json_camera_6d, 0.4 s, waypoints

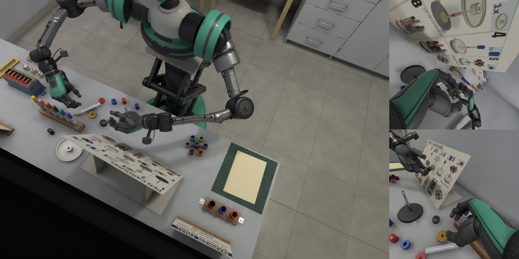R -517 -132 1065, 38 41 83, 10 87 -48, 32, tips 15 23 124, 24 70 125, 6 70 125, -10 40 66, -21 39 59. L -325 -48 950, -88 -46 -10, 37 -56 -74, 32, tips 15 -23 124, 23 -70 125, 6 -70 125, -10 -40 66, -21 -39 60. Base. Camera 1072, 7 -44 -90
{"right": {"position": [-0.517, -0.132, 1.065], "rotation": [0.920, -0.260, -0.292, 0.096, 0.874, -0.476], "gripper": 0.032, "thumb": [0.015, 0.023, 0.124], "index": [0.024, 0.070, 0.125], "middle": [0.006, 0.070, 0.125], "ring": [-0.010, 0.040, 0.066], "little": [-0.021, 0.039, 0.059]}, "left": {"position": [-0.325, -0.048, 0.950], "rotation": [-0.285, 0.690, -0.666, 0.371, -0.561, -0.740], "gripper": 0.032, "thumb": [0.015, -0.023, 0.124], "index": [0.023, -0.070, 0.125], "middle": [0.006, -0.070, 0.125], "ring": [-0.010, -0.040, 0.066], "little": [-0.021, -0.039, 0.060]}, "base": [0.000, 0.000, 0.000]}

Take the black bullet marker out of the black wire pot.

{"right": {"position": [-0.544, -0.125, 1.113], "rotation": [0.895, -0.428, 0.129, 0.435, 0.768, -0.470], "gripper": 0.032, "thumb": [0.015, 0.024, 0.124], "index": [0.024, 0.070, 0.125], "middle": [0.006, 0.070, 0.125], "ring": [-0.010, 0.040, 0.066], "little": [-0.021, 0.039, 0.059]}, "left": {"position": [-0.325, -0.048, 0.950], "rotation": [-0.285, 0.690, -0.666, 0.371, -0.561, -0.740], "gripper": 0.032, "thumb": [0.015, -0.023, 0.124], "index": [0.023, -0.070, 0.126], "middle": [0.006, -0.070, 0.125], "ring": [-0.010, -0.041, 0.066], "little": [-0.020, -0.039, 0.060]}, "base": [0.000, 0.000, 0.000]}
